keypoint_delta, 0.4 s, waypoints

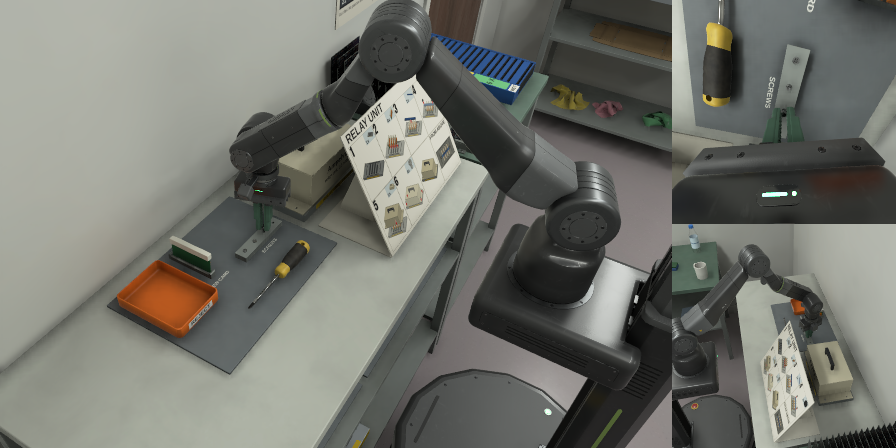R -114 890 961, -1 100 -7, -98 1 20, 8. Base. Camera 934, 4 68 74, 100 -5 0

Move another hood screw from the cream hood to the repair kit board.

R501504500491500501506500498 B500500500
